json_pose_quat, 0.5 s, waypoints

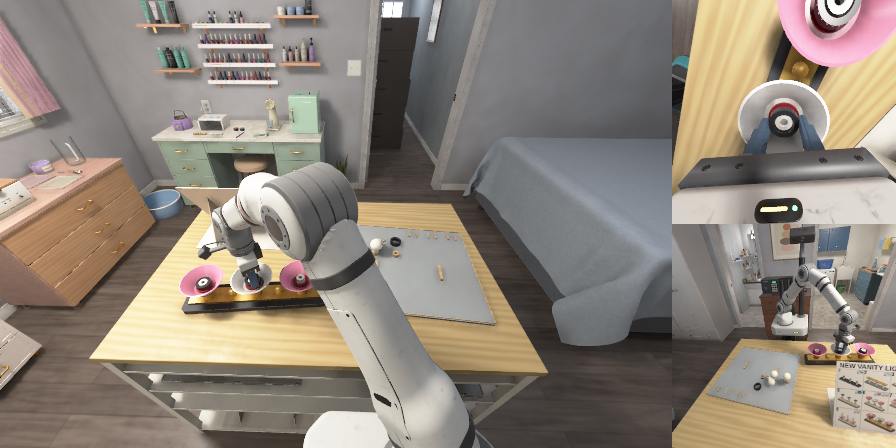R 477 417 921, 0 -1 -100, 85 53 -1, 41. Base. Camera 9 152 1514, 78 3 -63, 3 -100 0
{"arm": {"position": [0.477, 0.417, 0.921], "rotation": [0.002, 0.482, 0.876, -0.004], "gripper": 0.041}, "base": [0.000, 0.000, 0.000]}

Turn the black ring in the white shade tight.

{"arm": {"position": [0.477, 0.419, 0.920], "rotation": [0.003, 0.877, 0.481, 0.000], "gripper": 0.035}}
